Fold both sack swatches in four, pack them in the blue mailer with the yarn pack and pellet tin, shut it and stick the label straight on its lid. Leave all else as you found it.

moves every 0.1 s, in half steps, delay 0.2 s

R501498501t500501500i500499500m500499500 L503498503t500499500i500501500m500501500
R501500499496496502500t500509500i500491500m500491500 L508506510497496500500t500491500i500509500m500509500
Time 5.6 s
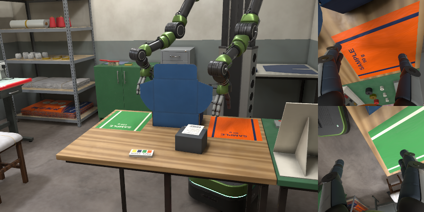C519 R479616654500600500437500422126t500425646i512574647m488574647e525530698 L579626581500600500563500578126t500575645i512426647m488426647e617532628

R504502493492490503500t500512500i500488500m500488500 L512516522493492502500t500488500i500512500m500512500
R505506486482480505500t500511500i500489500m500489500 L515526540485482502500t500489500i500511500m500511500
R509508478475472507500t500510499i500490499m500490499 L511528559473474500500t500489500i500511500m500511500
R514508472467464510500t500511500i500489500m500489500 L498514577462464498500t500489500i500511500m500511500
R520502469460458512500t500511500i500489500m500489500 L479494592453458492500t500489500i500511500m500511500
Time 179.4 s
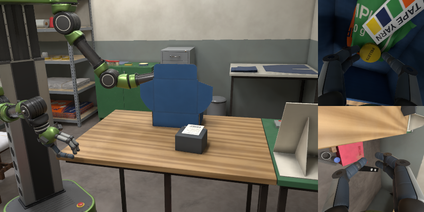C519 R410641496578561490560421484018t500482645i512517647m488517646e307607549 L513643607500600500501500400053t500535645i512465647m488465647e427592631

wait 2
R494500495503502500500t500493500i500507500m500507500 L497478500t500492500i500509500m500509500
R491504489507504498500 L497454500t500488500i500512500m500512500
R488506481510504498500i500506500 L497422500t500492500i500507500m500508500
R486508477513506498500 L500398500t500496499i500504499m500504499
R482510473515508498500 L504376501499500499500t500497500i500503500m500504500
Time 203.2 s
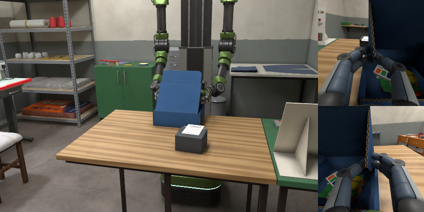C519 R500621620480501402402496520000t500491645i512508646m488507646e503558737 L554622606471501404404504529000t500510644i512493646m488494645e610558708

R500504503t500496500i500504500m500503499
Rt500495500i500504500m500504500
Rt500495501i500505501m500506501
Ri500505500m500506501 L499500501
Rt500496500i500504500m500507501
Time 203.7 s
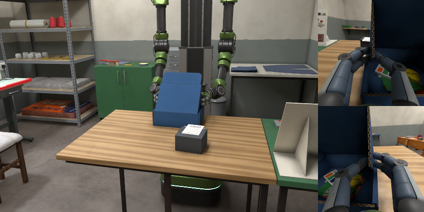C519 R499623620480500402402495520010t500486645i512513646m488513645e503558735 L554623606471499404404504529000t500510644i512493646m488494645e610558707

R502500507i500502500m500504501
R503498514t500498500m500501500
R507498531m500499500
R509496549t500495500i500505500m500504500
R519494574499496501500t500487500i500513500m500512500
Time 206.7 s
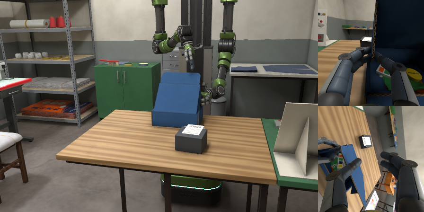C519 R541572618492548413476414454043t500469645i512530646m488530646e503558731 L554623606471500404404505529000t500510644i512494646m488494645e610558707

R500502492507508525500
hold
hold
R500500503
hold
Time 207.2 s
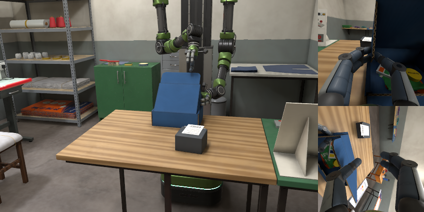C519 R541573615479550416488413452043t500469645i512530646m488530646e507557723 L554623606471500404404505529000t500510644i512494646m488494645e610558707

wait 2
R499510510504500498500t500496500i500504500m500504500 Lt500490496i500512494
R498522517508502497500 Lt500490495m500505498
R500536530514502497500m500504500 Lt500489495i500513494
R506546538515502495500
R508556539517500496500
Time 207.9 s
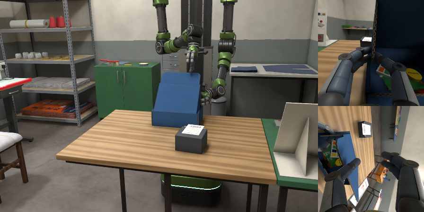C519 R541575617479552417487415449049t500466645i512533646m488532646e507557724 L554623606471500404404505529000t500510644i512495645m488494645e610558707

R507564536518500495500
R506570527518500495500t500498500
R502576515518500495500t500496501
R497576500518500495500
R494574486518500495500t500502501i500496500m500496500
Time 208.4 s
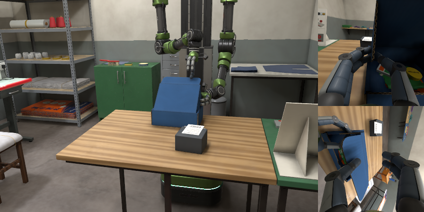C519 R542586623480562424484421440049t500468645i512533646m488534646e506557726 L554623606471500404404505529000t500510644i512495645m488495645e610558707

R490570472521500495500t500504500i500495500m500495500
R487564461521500495500t500504500
R486554453524500495500t500502501i500495500m500495500
R485546448525500493500i500495500m500495500
R486534453524500495500t500498501i500499500m500499500
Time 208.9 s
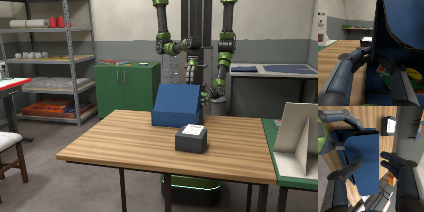C519 R541600619482572433482431430038t500474644i512529646m488530647e508557722 L554623606471500404404505529000t500510644i512495645m488495645e610558706

R488528462521500495500t500504499i500495499m500496499 Lt500491497i500509496m500503499
R492518476514500497500t500505499i500495499m500496499 Lt500497499i500503499m500501500
R494510486t500504499i500496499m500497499 Lt500501500i500499500m500499500
Lt500502500i500498500m500498500
Rt500501500m500497500 Lt500503500i500497500m500497500
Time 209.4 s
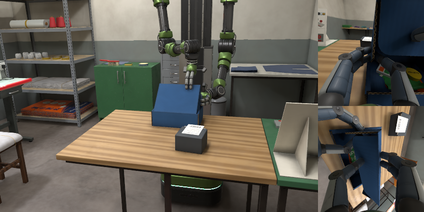C519 R539606612485582444479442421033t500477644i512527646m488527646e511554709 L554623606471500404404505529000t500511645i512494646m488494646e610558707

Lt500504500i500496500m500496500
Lt500505500i500493500m500493500
Rt500504500i500496500m500496500 Lt500503500
Rt500504499 Li500495501m500495501
Lm500497501
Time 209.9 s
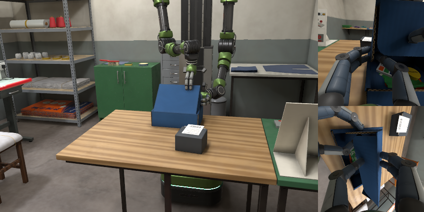C519 R539606612485582445479443421034t500476645i512527646m488527646e512554709 L554623606471500404404505529010t500516645i512488646m488489646e610558707

Lt500502501i500497501m500497501
Ri500496499 L502500507i500498500
L502500513
L507498525
L512496538
L525494553501504501500
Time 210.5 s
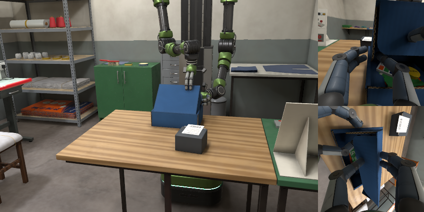C519 R539606612485582445479443421033t500476645i512527646m488527647e512554709 L554623607471500404404505529017t500518646i512483647m488484647e610558707

L542490557504508504500
L564480542507518507500
L582474523512526511500
L591474504513532512500
R497500500500500500500 L592478494516534512500t500497499
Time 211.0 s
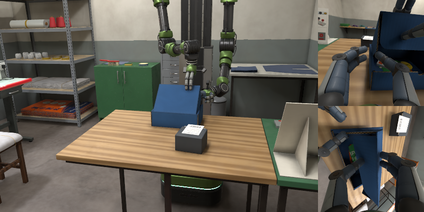C519 R539606612485582444479443421033t500476645i512527646m488527647e512554709 L561621615466501406406502534018t500518646i512483647m488484647e613557717

L582482493515530511500
L566484493513524509500
L544488497509516505500
hold
L508496500501504501500
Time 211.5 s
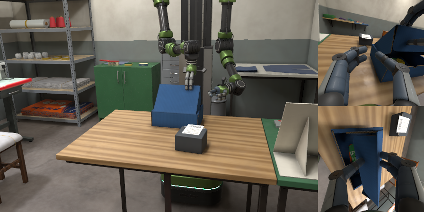C519 R539606612485582445479443421033t500476645i512527646m488527647e512554709 L576617615448506415415491551018t500518646i512483647m488484647e608557717

hold
hold
hold
R501514511490500502500
R504530520479500505500
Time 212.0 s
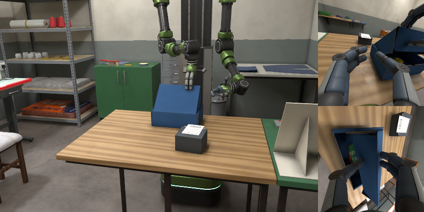C519 R539606612485582445480443421033t500477645i512527646m488527647e512554709 L578617614446507416416489554018t500518646i512483647m488484647e608557714

R506552529469500510500
R507564534462500512500
R506566532464500510500
R506558527468500509500t500502500i500497500m500497499
R504538517483502504500t500501500i500499500m500499500
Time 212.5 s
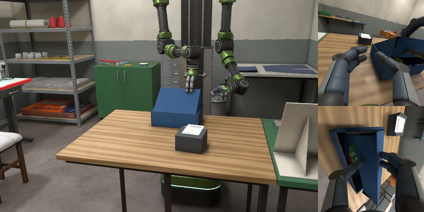C519 R541614616481570431483429432033t500476645i512527646m488527647e509557719 L578617615446507416416489554018t500518646i512483647m488484647e608557714

R505516510500504497500t500499500i500501500m500501500
R503502508515504492500t500498500i500502500m500502500
R503498508528502490500t500500499i500500499m500499500
R502498510533500490500t500499500i500500499m500500499
R503500511536500490500t500495500i500503500m500503500
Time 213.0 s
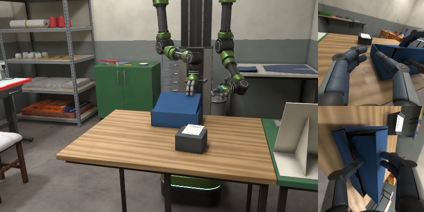C519 R541619619480570431481428433039t500474645i512530647m488530647e508557721 L578617614446507416416489554018t500518646i512483647m488484647e608557714

R503504514536500490500t500486500i500510500m500509499
R504508517533500490500i500511500m500510499
R504516517525500493500t500491500i500510499m500508499
R504528517518500495500i500506500m500505500
R504538517511500497500t500500501
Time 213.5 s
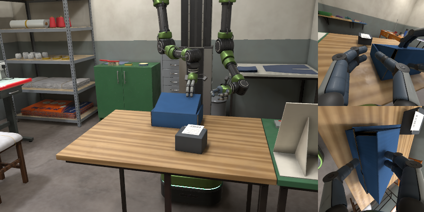C519 R542619621485583447477445420061t500462645i512541646m488540646e510556715 L578617614446507416416489554018t500518646i512483647m488484647e608557714

R504544517508500497500m500499500
R502548513507500498500i500499500m500498500
R501548511i500498500m500497500
R500542508504500498500i500496501m500496501
R502534507m500495501
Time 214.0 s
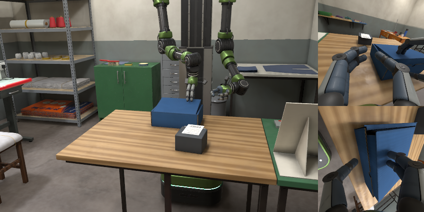C519 R543627624486587453476451416066t500461646i512545646m488544646e511555713 L578617614446507416416489554018t500518646i512483647m488484647e608557714

R500522506i500495501m500494501
Ri500495500m500494500
Rm500494500
Ri500496499m500494499
Ri500496499m500493499
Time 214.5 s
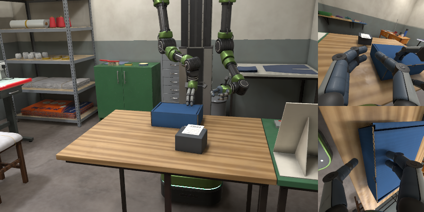C519 R543632624487588454476452415062t500461646i512541646m488540647e511555712 L578617614446507416416489554018t500518646i512483647m488484647e608557714

Ri500496499
R500500503m500493500 L499498499t500504500i500496500m500496500
R500484508i500496500 L495498487497502492500
R503462514t500495500i500502500m500499500 L490496472495504485500m500496500
R505430518t500486500i500514501m500510501 L483494450490508472500
R501406520501504499500t500479499i500524500m500523500 L477490430488510462500
R484400512504518493500t500477500i500526500m500525500 L469488412484512453500
R463408499509536487500i500516499m500519499 L463484401482512446500
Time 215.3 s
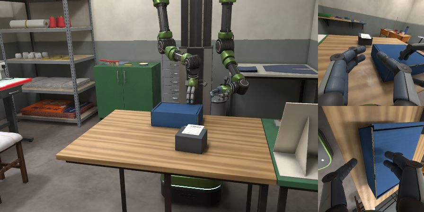C519 R544626626487588455476453415073t500453646i512545647m488542647e510556715 L577617610444509417417498556025t500522646i512480647m488479647e609558711

R443432486513554480500t500491500m500511499 L455482395479514440500
R428452475516566474500 L451480393479514437500
R422466470517570472500 L447480395477516436500
R419472470518572471500 L446480396476514435500
R419468470517572469500 L444478401474514436500
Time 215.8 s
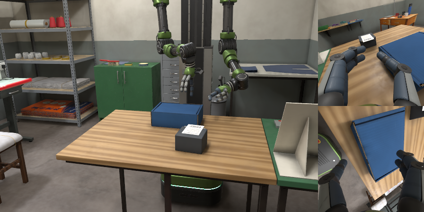C519 R535612625486592465448463423115t500433646i512566646m488566647e508556713 L569614590442520421428535561026t500522646i512479647m488479647e610557699

R418466471517572469500 L444478404474514436500
R416458470518572468500 L443478408474512436500
R415452469518570468500 L446480411474510436500
R409444469517570467500 L448480415474510436500
R405438468517570467500 L451480417471508436500
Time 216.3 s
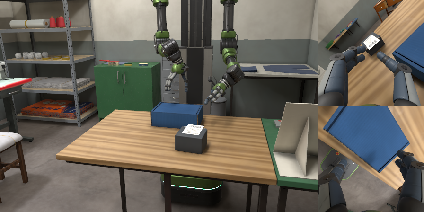C519 R520606619493598482412485454115t500433646i512566646m488566647e503554706 L558611571446531422457570557026t500522646i512479647m488479647e606555685

R399432468517570467500 L454482423473508438500
R397432468515570468500 L457482431472508439500
R397436471513564471500 L463486442473508446500
R404444475510558474500 L469488453477506454500
R420454478508546480500 L477490466483504463500
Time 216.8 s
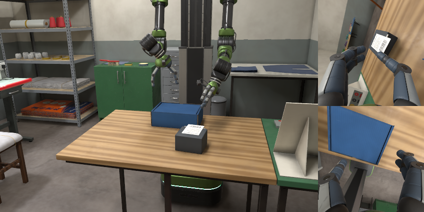C519 R502594612509599493400509499115t500433646i512566646m488566647e495552700 L549609555455537419494589544026t500522646i512479647m488479647e599551673

R438466485506536484500 L483492474487504472500
R461478492 L491496486492502482500
L495496493
R493494499
R500498500500502500500
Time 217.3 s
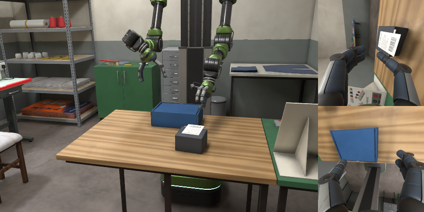C519 R489586609520598494406521526115t500433646i512566646m488566647e490550697 L545607549461537416515593535026t500522646i512479647m488479647e595548668

R501498501
hold
hold
R500508503e500508497 L501508501e498508496
R500524503e500524497 L501524501e498524496
R501546501e500542497 L501544501e500540494
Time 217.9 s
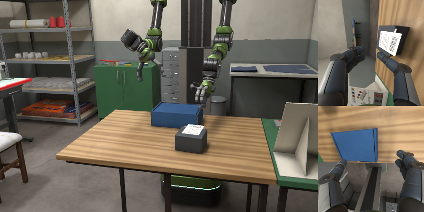C519 R488586608520598494406521527115t500433646i512566646m488566647e489550697 L545607549461537416515593534026t500522646i512479647m488479647e595548668

R501562501e500554497 L501560501e498550493
R501568501e500558497 L501568501e497554492
R501566501e500558497 L500566503e498556493
R500560503e500558497 L500560503e498556496
R500548503e498556496 L500546503e499558499
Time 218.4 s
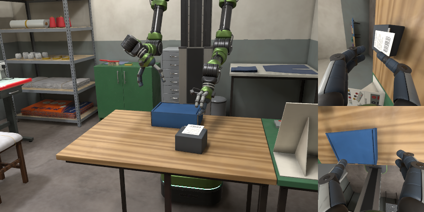C519 R488595608520598494406521527115t500433646i512566646m488566647e490557697 L545616549461537416515593534026t500522646i512479647m488479647e595555668

R500530503e498544496 L500530503e500546500
hold
R501502501
hold
hold
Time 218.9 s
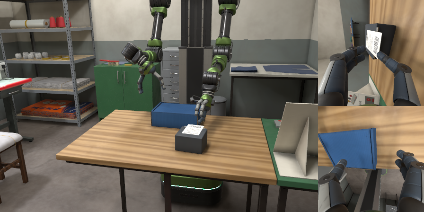C519 R488604608520598494406521527115t500433646i512566646m488566647e489568697 L545625549461537416515593534026t500522646i512479647m488479647e595566668

L497512503500496500500t500497500i500502500m500502500
L490526502499492499500t500496499i500503499m500503499
L483538492499490499500t500498500i500502500m500502500
L478540483499490499500
L479530476500492500500
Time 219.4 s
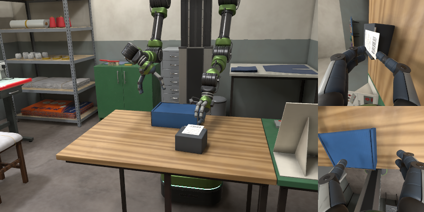C519 R488604609520598494406521527115t500433646i512566646m488566647e489568697 L545627549463537415515593534021t500520645i512481646m488481647e594565668

L483520474
L489508482
hold
hold
L501498501t500495500i500504500m500505500
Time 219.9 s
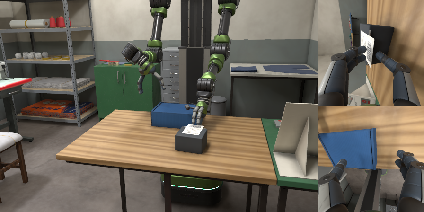C519 R488604608520598494406521527115t500433646i512566646m488566647e489568697 L541632544467537413513593535021t500520646i512481647m488481647e589560659

Li500505500
Lt500494500i500505500m500506500
Lt500494500i500505500m500506500
Lt500494500i500505500m500506500
Lt500494500i500505500m500506500
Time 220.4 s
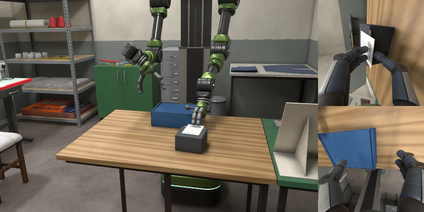C519 R488604609520598494406521527115t500433646i512566646m488566647e489568697 L541632544467537413514593535010t500514646i512486647m488487647e589559659

Lt500494500i500505500m500506500
Lt500495500i500505500m500506500
Li500505500m500501500
Lt500495498i500503499m500505498
Lt500491495i500505497m500508496
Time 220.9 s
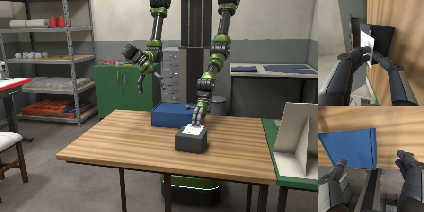C519 R488604609520598494406521527115t500433646i512566646m488566647e489568697 L541632544467537413514593535000t500509647i512491648m488491648e589560659

Lt500488493i500508495m500510495
L501496501t500489494
R504500501 L503488506
L503474508m500510496
R508502500 L505458513499500501500t500491496
